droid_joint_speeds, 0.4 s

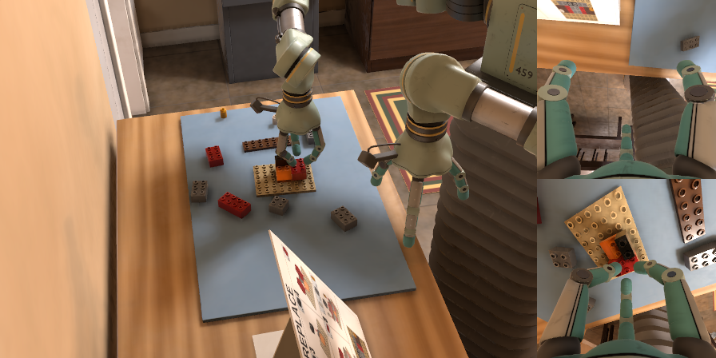R joints 77 73 -90 121 -129 98 23, 381 -370 63, 0 0 -100, -100 6 0, 21, tips 0 -17 147, 17 10 147, -16 9 147. L joints 100 12 -85 90 -121 120 -52, 483 -2 245, 0 0 -100, 0 -100 0, 142, tips 0 82 147, 71 -41 147, -71 -41 147. Torso joints 392. Base. Camera 1209 457 1066, -49 -55 -67, -72 69 -4

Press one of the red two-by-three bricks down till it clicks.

[0.03, 0.00, -0.05, -0.01, 0.01, -0.03, 0.04, 0.97, 0.000, 0.008, -0.005, -0.012, -0.008, -0.004, 0.010, -0.005, -0.005, 0.00, 0.00, 0.00, 0.00, 0.00, 0.00, 0.00, 0.00, 0.000, 0.000, 0.000, 0.000, 0.000, 0.000, 0.000, 0.000, 0.000, 0.000, 0.000, 0.000, 0.000]
